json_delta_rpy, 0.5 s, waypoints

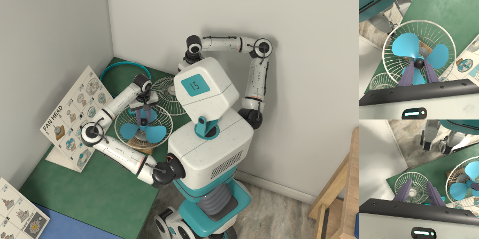R 388 -181 233, 0 0 -100, -4 100 0, 52. L 382 95 167, 0 0 -100, 27 96 0, 34. Base. Camera -561 710 1622, 46 -41 -79, -62 -79 5

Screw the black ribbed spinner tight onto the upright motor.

{"right": {"position": {"x": 0.1, "y": 0.4, "z": 0.1}}, "left": {"position": {"x": 0.2, "y": 1.0, "z": 0.9}, "rotation": {"roll": 0.3, "pitch": -0.1, "yaw": -10.0}, "grip": 0.19}, "base": {"forward": 0.0, "left": 0.1, "turn_left": 0.0}}
